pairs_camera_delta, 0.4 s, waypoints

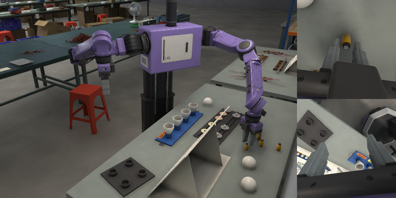R -192 -47 1124, 1 90 43, -18 -42 89, 75. L 485 208 1223, 1 90 43, -42 -39 82, 28. Base. Camera 770, -1 -90 -43

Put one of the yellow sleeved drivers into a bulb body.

R: position x=+0 y=+0 z=+0 | L: position x=+0 y=+0 z=+0 rotation rx=+0.1 ry=-0.2 rz=-0.5 grip=-20 | base forward=+1 left=+0 turn_left=+0.0
